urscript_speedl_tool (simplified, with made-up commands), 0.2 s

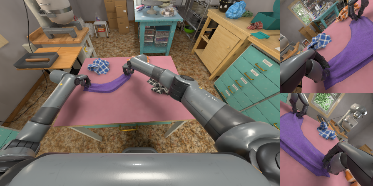R -107 557 597, -10 99 8, -81 -13 58, 0, tips 16 45 121, 24 56 124, 6 56 124, -13 51 121. L -404 557 467, 1 100 0, -8 0 -100, 0, tips 16 -44 121, 24 -58 124, 6 -57 123, -13 -54 121. Base. Head 0 54. Camera 696, 0 81 58, 100 0 0

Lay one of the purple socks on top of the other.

right: speedl(in_tool([0.000, 0.000, 0.000, 0.00, 0.00, 0.00]), a=5)
right: rq_move(255)
right: set_thumb([-0.015, -0.141, 0.065])
right: set_index([0.005, 0.085, 0.030])
right: set_middle([0.000, 0.045, 0.020])
right: set_ring([-0.005, 0.036, 0.000])
left: speedl(in_tool([0.000, 0.000, 0.000, 0.00, 0.00, 0.00]), a=5)
left: rq_move(255)
left: set_thumb([-0.015, 0.135, 0.065])
left: set_index([0.005, -0.080, 0.035])
left: set_middle([0.000, -0.030, 0.016])
left: set_ring([0.001, -0.025, 0.000])
set_base([0.000, 0.000, 0.00])
set_head([0.00, 0.00])
